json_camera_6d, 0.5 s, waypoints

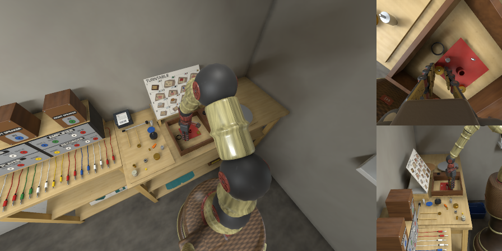R -13 76 980, 0 60 80, 30 -77 57, 25. Base. Camera 899, 0 -59 -80
{"arm": {"position": [-0.013, 0.076, 0.980], "rotation": [-0.953, -0.240, 0.183, 0.302, -0.766, 0.568], "gripper": 0.025}, "base": [0.000, 0.000, 0.000]}

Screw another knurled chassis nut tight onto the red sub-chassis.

{"arm": {"position": [-0.012, 0.077, 0.980], "rotation": [-0.162, -0.789, 0.593, 0.987, -0.134, 0.091], "gripper": 0.020}, "base": [0.000, 0.000, 0.000]}
